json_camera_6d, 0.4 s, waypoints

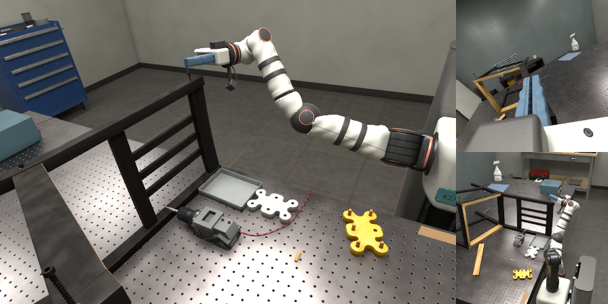R -102 -243 816, -79 32 -52, -60 -26 76, 3. Camera 627, -10 -82 -56
{"arm": {"position": [-0.102, -0.243, 0.816], "rotation": [-0.105, -0.912, -0.397, -0.600, -0.260, 0.756], "gripper": 0.003}}

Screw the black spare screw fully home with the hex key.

{"arm": {"position": [-0.100, -0.242, 0.817], "rotation": [-0.111, -0.905, -0.411, -0.566, -0.282, 0.775], "gripper": 0.000}}
